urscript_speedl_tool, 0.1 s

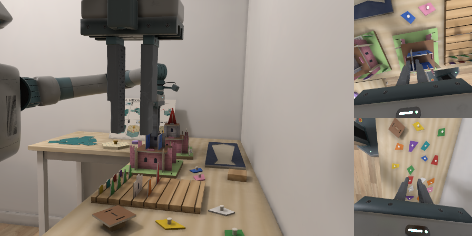R -61 51 371, 0 100 0, 98 0 -21, 30. L -86 190 1133, 0 100 0, -17 0 -99, 18. Base. Camera 340, 0 11 99, 100 -3 0

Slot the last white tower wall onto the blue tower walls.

speedl(in_tool([0.000, 0.000, 0.000, 0.00, 0.00, 0.00]), a=5) # right
rq_move(195) # right
speedl(in_tool([0.000, -0.001, -0.060, 0.00, 0.00, 0.00]), a=5) # left
rq_move(219) # left
set_base([0.000, 0.000, 0.00])
